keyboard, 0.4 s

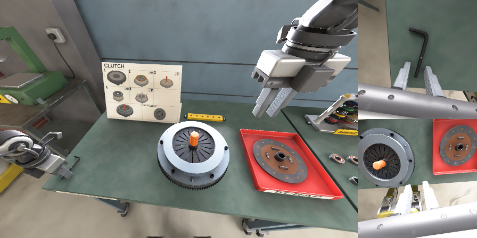R 199 181 207, 0 100 0, 100 0 4, 24. L -449 482 179, 0 100 -1, 97 0 -25, 30. Base. Head 0 45. Camera 494, 0 71 71, 100 0 0

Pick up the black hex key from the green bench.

L> f1 x30
